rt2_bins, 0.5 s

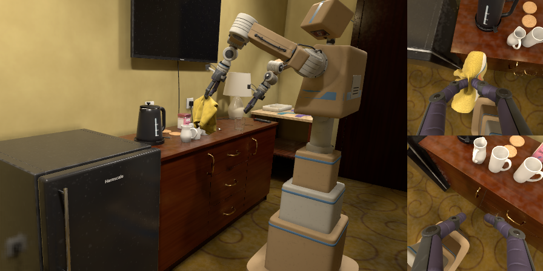R 478 -105 977, 44 30 -85, 56 -83 0, 33, tips 0 -25 146, 0 24 146. L 498 281 1078, 43 8 -90, 18 -98 0, 0, tips 0 0 144, 0 -17 145. Base. Camera -390 1588 1232, 55 -80 -22, -81 -58 5

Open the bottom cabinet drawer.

0 128 129 128 128 128 128 190 128 128 128 128 128 128 128 129 127 128 128 128 255 128 128 128 128 128 128 126 124 128
